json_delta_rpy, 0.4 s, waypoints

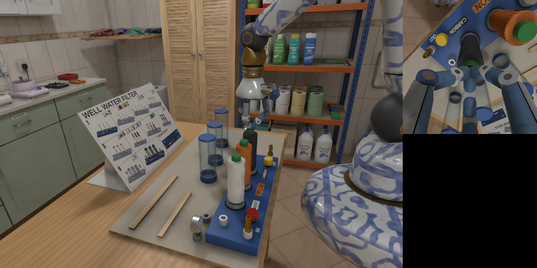R 393 -93 1010, 0 0 -100, 94 35 0, 0, tips 0 -7 143, 6 3 143, -6 3 143. Base. Camera 259 619 1308, 35 -84 -41, -93 -37 -4

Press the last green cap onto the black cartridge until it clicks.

{"arm": {"position": {"x": 1.4, "y": 0.4, "z": 5.8}, "rotation": {"roll": 0.2, "pitch": 0.2, "yaw": 0.0}, "grip": 0.04, "thumb": {"thumb_x": 0.0, "thumb_y": 11.4, "thumb_z": -6.1}, "index": {"index_x": -17.1, "index_y": -9.7, "index_z": -11.6}, "middle": {"middle_x": 17.0, "middle_y": -9.5, "middle_z": -11.9}}, "base": {"forward": 0.0, "left": 0.1, "turn_left": 0.0}}
